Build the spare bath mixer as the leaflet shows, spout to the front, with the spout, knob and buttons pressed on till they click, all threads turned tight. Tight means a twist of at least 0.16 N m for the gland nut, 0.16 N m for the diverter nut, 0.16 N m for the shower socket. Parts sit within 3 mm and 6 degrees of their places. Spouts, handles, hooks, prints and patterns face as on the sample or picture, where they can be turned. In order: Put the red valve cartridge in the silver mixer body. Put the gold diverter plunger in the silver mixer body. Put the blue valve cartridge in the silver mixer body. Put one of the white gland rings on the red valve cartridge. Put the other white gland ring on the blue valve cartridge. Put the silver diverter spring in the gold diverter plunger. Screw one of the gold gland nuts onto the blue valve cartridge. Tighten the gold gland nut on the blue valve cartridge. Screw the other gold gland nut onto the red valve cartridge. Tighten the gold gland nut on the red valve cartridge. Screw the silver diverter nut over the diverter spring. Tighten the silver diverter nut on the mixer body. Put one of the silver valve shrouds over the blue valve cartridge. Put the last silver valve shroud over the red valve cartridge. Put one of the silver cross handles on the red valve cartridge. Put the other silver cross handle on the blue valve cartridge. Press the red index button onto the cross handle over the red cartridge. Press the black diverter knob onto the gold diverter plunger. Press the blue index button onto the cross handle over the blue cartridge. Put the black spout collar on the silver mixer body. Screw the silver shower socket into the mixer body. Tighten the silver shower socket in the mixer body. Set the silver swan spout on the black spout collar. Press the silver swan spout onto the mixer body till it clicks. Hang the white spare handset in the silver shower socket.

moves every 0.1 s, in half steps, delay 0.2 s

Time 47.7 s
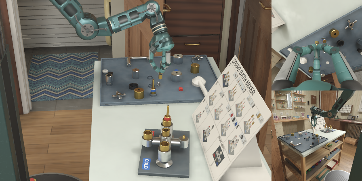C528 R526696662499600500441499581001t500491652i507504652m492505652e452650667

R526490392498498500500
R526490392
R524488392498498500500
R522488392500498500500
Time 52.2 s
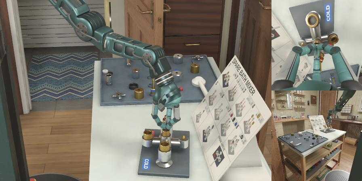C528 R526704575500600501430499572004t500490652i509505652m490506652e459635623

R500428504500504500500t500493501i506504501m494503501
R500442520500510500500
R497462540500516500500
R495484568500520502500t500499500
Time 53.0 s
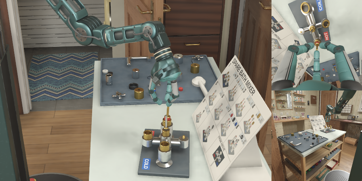C528 R525687591500600501444500583020t500482652i516509653m484509652e456644636

R492520606502520502500
R494520604502520502500
R494520604500518500500
R492520608500518500500
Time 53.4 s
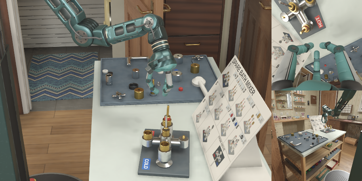C528 R523691612501600501455500589020t500481652i516509653m484509652e453648645

R492520608502518502500
R492520606502520502500
R493520604500520500500
R492520606500520500500
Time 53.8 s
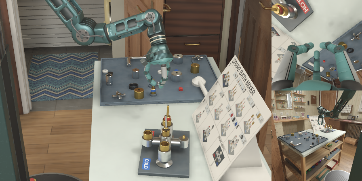C528 R522695634501600500468500595020t500481652i516509653m484509652e451651656

R492520606500520500500
R495520604500520500500
R495522600502520502500
R495522582502520502500
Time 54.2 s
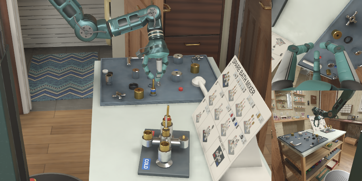C528 R520700660501600500485501599020t500481652i516509653m484509652e452650668

R495520562500520500500
R498522534500514500500
R500522510502508500500
R500518500
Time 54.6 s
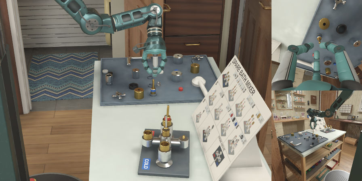C528 R519704675500600499498501600020t500481652i516509653m484509652e455647674

R500510498
hold
R500500500
hold
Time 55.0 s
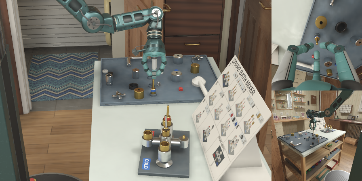C528 R519708677500600500502500600020t500481652i516509653m484509652e456646675

hold
R498518500
R496538500
R496548500
R498548500
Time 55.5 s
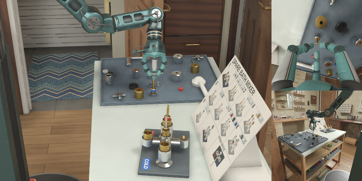C528 R518710677500600500502500600020t500481652i516509653m484509652e456647675

R500538500
R502524500
R502512500
R500506500
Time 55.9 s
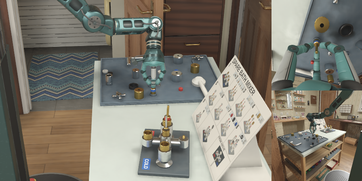C528 R518719677500600500502500600020t500481652i516509653m484509652e457645676

hold
hold
hold
Rt500504500i496497500m504498500
hold
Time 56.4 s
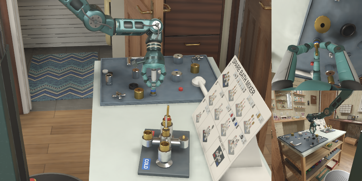C528 R518721677500600500502500600020t500481652i516509653m484509652e458645676

Rt500505500i495497500m504497500
Rt500505500i495497500m505497500
Rt500504500i495497500
Rt500505500i495497500m505497500
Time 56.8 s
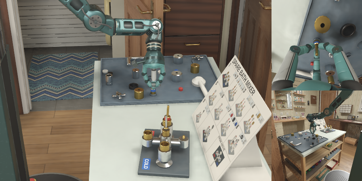C528 R518721677500600500502500600009t500487652i511506653m489507653e458645676

Rt500499500i499500499m505497499
Rt500502499i496498498m504498498
Rt500506497i492495495m507496495
Rt500507497i491494495m507496495
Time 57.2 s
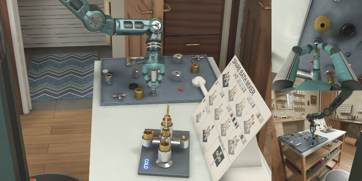C528 R518720677500600500502500600005t500488653i510506653m492505653e458645676

R500494500
R500484500
R500466498
R500450496500498500500t500506497
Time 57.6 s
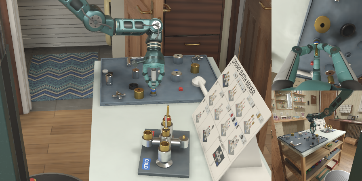C528 R518719677500600500502500600003t500489652i509505653m492505652e457645675

R500436482500494500500
R501430456500490500500t500507496i490494494m508495495
R503430432500488500500t500508496i489493493m509494494
R505434418500488500500i489493493m510494494
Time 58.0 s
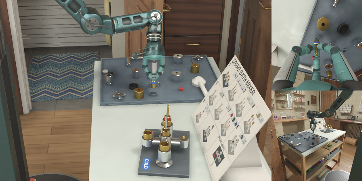C528 R518707672501600500498500600003t500489652i509505653m492505652e454648673

R505436412500488500500t500508496i489493493
R505440410500490500500i489493493
R505442410500490500500i489493493
R505442410498490500500
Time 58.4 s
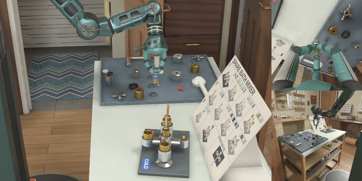C528 R519694656501600501490499599003t500489652i509505652m492505652e453650667

R505442410498490500500
R505442408500490500500
R505442408500490500500
R503442408498490500500
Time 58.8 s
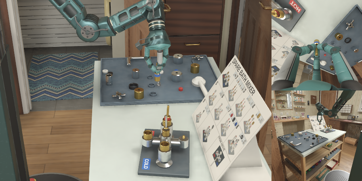C528 R521682637501600501483499598003t500489652i508505652m492505652e455649658

R503442408498490500500
R505442408500490500500i489492493
R505442408500490500500i489492493m509494494
R503444410498490500500i490492493m509494494
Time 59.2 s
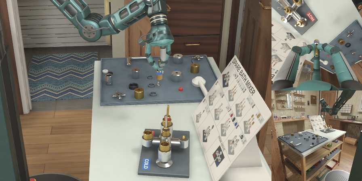C528 R522668614501600501474499597003t500489652i508505652m492505652e461642645

R503442408498490500500i490492493m509494494
R503442408500490500500i490492494
R503442410500490500500i490492494
R503442410498490500500i490492494
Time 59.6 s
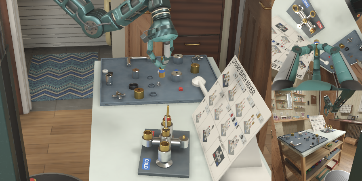C528 R523656594500600501467500594003t500489652i508505652m492505652e466633633

R503440408498490498500i490492494m509494495
R503442408500490498500i490492494m509494495
R503442410500492500500i490492493
R503444414498492500500i490492493m509494494
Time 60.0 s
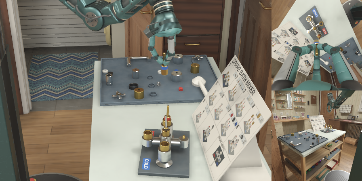C528 R523643574500600500460500592003t500489652i509505653m492505652e468621620

R501450426498492498500i490492493m509494494
R501464446498494498500i490492493m509494494
R500476468498496500500i490492494m509494495
R500488488500498500500i490492494m509494495
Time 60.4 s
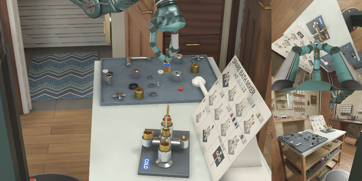C528 R524633558500600500455500589003t500489652i508505652m492505652e469606610

Ri490492494m509494495
Ri490492493m509494494
Ri490492493m509494494
R500502500i490492493m509494494
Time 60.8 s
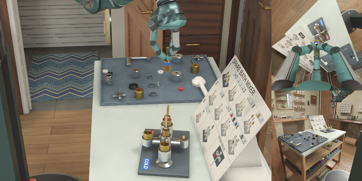C528 R524632557500600500454500589003t500489652i509505653m492505652e469604609

R500508500i490492494m509494495e500510500
R500518502i490492494m509494495e498520500
R500526502i490492494m509494495e500528500
R500534500t500509495i490491493m509494494e500536500
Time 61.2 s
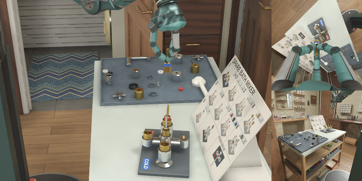C528 R524634557500600500454500589003t500489652i509505653m492505652e469606609

R500544500i490491493m509494494e500544500
R500548500i490491493m509494494e498548500
R500556500i490491494m509494495e498554502
R500554500i490491494m509494495e498552502
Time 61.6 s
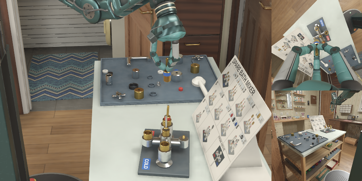C528 R524643557500600500454500589003t500490652i509505653m492505652e469615609

R500550500i490491494m509494495e498550500
R500544502i490491493m509493494e500546500
R498542502i490491493m509493494e500546500
R500542500i490491493m509493494e500544500
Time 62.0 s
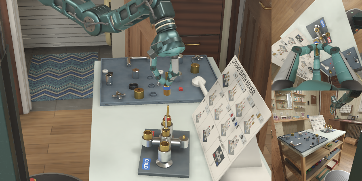C528 R524653557500600500454500589003t500490652i509505653m492505652e469623609

R500544500i490491493m509494494e500544500
R500544500i490491493m509494494e500544500
R500544500i490491493m509494495e500546500
R500542500i490491493m509494495e500546500
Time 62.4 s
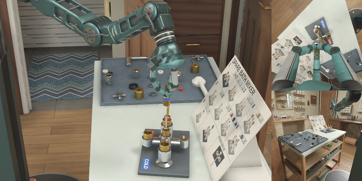C528 R524664557500600500454500589003t500490652i508505653m492505652e469636609

R498542500i490491493m509494495e500546500
R500546500i490491493m509493494e500546500
R500544500i490491493m509493494e500546500
R500544502i490491493m509493494e500546500
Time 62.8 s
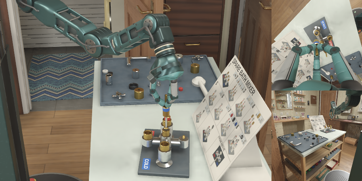C528 R524673557500600500454500589003t500490652i508505653m492505652e469643609

R500542502i490491493m509494495e500546500
R500544500i490491493m509494495e500546500
R500546500i490491493m509494495e500546500
R500546500i490491493m509493494e500546500
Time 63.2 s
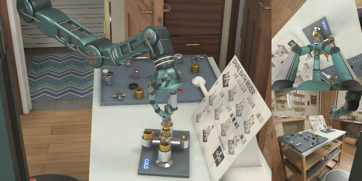C528 R524684557500600500454500589003t500490652i508505653m492505652e469656609

R500542500i490491493m509493494e500544500
R500534500i490491493m509493494e500540498
R498524500i490491493m509493495e500530498
R498514500t500508496i490491493m508493495e500518500
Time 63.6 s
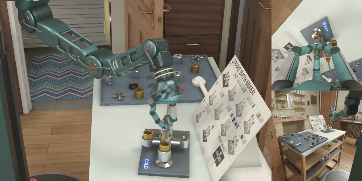C528 R524693557500600500454500589003t500490652i508505653m492505652e469665609

Ri490491493m508493495
Rt500509496i490491493m509493494
R500500502i490491493m509493494
Ri490491493m509493494
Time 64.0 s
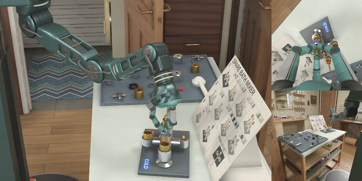C528 R524695557500600500454500589003t500490652i508505653m492505652e469667609

Ri490491493m508493494
R500502500i490491493m508493494
R500508500502500504500i490491493m508493495
R502514500502500506500i490491493m508493495
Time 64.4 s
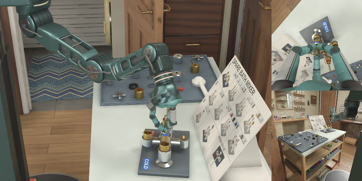C528 R524695557500600500454500589003t500490652i508505653m492505652e469667609

R502516500i490491493m508493495
R500516502500500502500i490491493m508493495
R500510502i490491493m508493495
Ri490491493m508493495
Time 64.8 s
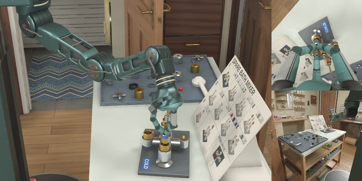C528 R524698557497600501454498589003t500490652i508505653m492505652e469667609

Ri490491493m508493495
Ri490491493m508493495
R500502500i490491493m508493495
R498514500i490491493m508493495
R498524500i490491493m508493495
R500526500i491491493m508493495
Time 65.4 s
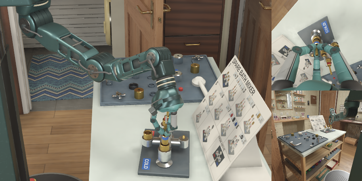C528 R524699557497600501454498589003t500490652i508505653m492505652e470667609

R500528500i491491493m508493495
R500530502i491491493m508493495
R500528500i491491494m508493495
R502522500i491491494m508493495
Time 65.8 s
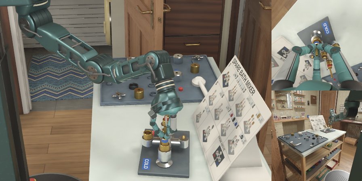C528 R524703557497600500454498589003t500490652i508505652m492505652e469669610

R500516502i491491494m508494495
R500514502i491491494m508494495
Ri491491494m508494495
Ri491491494m507494495
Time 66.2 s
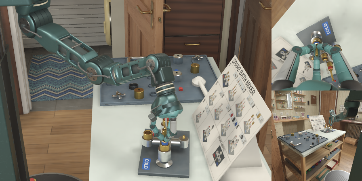C528 R524704557497600500454499589003t500490652i508505652m492505652e469670610

Ri491491494m507494495
Rt500506497i493493496m506495497
R500508500t500502499i498498499m502498499
R500502500502502500500t500499500i501500500m500500501
R500500500t500499500i501501500m499501500
R500496500500500500500t500498500i501501500m498501500
R500478502500498500500t500498499i502501499m498501499
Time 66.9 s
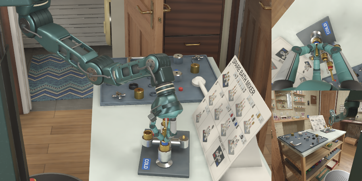C528 R524704557497600501455498589006t500488652i510506653m491505653e469670610

R500458502t500494500i505503500m495503500
R500444502498498500500t500490500i509505500m491505500
R502442506496496498500m491505500
R514450528492492496500
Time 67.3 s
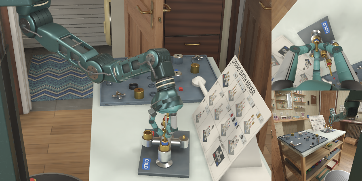C528 R524697557497600500454498589017t500482652i515508652m486508652e470666609

R525466552488490494500i503502500
R537480579486488494500
R541490595488488494500
R541498603490486494500
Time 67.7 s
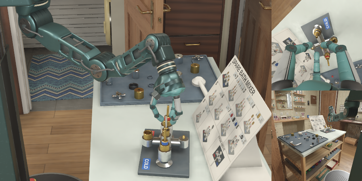C528 R529689567502600492448508585029t500477652i520512652m480511652e473670615

R534504605492486496500
R528510604494486496500
R524514606496486496500
R518518606496486498500
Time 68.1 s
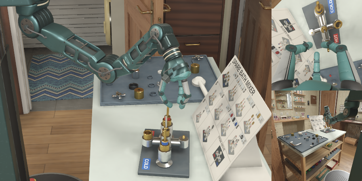C528 R537689589508599486440516578029t500477652i520512652m480512652e476679630

R514520608496484498500
R508520608498484498500
R502520606498484500500
R498522606498482500500
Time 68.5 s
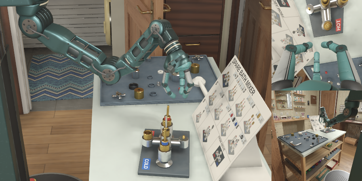C528 R540693612511598484432519570030t500477652i520512652m480512652e476687644

R492524608498482500500
R486522608500484500500
R482520606500484500500
R478520604498482500500
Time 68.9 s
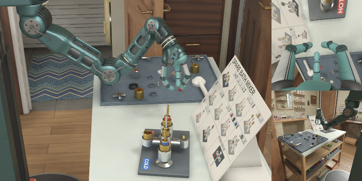C528 R538698635514598484423521561030t500477652i520512652m480512652e473694657

R472522604498480500500
R467520602500482500500
R465520601500482500500
R459520599500480502500
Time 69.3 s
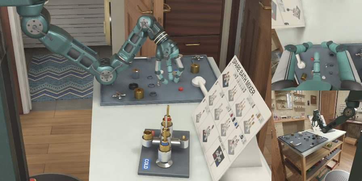C528 R534702655516597484417522551030t500477652i520512652m480512652e469699666

R455520595500480502500
R449520595500480502500
R445518593500480502500
R441518589500480502500
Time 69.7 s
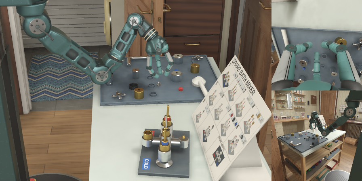C528 R523706679518597487409522536030t500477652i520512652m480512652e459706679

R439518585500480502500
R433518583500480504500
R429518581500478504500
R425518577500478502500
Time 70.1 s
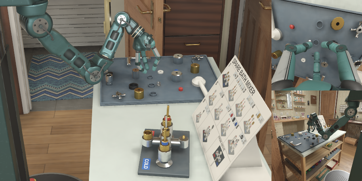C528 R509710698519598489405521522030t500477652i520512652m480512652e449711687

R423516573500478502500
R419516571498478504500
R417516569498478504500
R413514565498478504500
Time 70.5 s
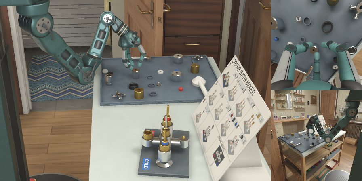C528 R493714714519598491402520506030t500477652i520512652m480512652e437715693

R411514561498478502500
R411514559498478502500
R415514553496480502500
R431510541494482502500
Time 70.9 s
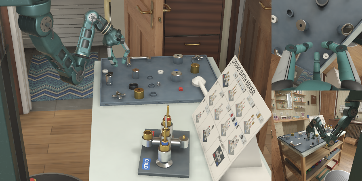C528 R473717728519598492402518489030t500477652i520512652m480512652e426717696

R452510529494484504500
R476514516496490504500
R492518504
R500516500
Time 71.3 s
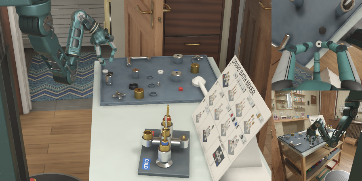C528 R462720734519598490404516477030t500477652i520512652m480512652e420718698

R502508500
hold
hold
Rm500500501
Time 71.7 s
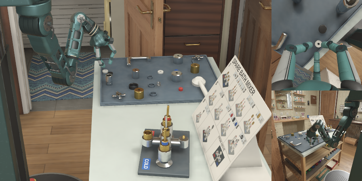C528 R462722734518598490404516477030t500477652i520512652m480512652e419719696

Rt500503502i499499502m502499502
Rt500527499i498499505m503499506
Rt500547490i496498508m504498507
Rt500548484i495497507m504498507
Rt500530486m504498503
Rm504497500
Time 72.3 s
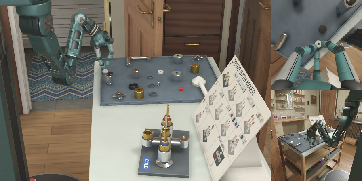C528 R462722734518598490404516477021t500511650i520511660m481511659e419719696

Rt500505496m503498500
Rt500497502i496498496m503498497
Rt500488507i495497484m504497485
Rt500476513i499499466m502499466
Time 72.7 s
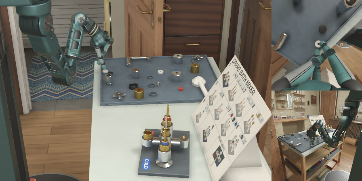C528 R462722734518598490404516477028t500532638i515509662m485509661e419719696

Rt500472513i504502458m494503458
Rt500483507i508505471m491505468
Rt500484509
Rt500491503i503502492m497502496
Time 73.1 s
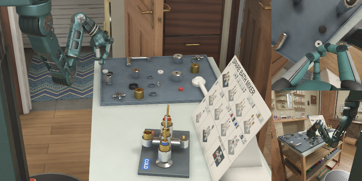C528 R462722734518598490404516477018t500518644i515509628m485509628e419719696

Rt500494502m499501497
R498504498i502501497
R498514496
R498524494
